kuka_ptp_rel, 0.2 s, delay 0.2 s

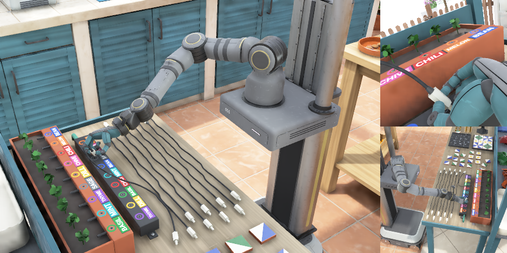R joints 66 93 68 92 3 -22 -14, 661 -78 49, 63 62 -47, 69 -72 -3, 3, tips 14 26 90, 16 45 92, 6 38 53. Torso joints 575. Base. Camera 954 982 841, -44 -72 -54, -85 52 0

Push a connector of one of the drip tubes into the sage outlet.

PTP_REL {A1 -0.07, A2 -0.28, A3 0.00, A4 0.10, A5 0.25, A6 -0.07, A7 0.04}
GRIP(0.0)
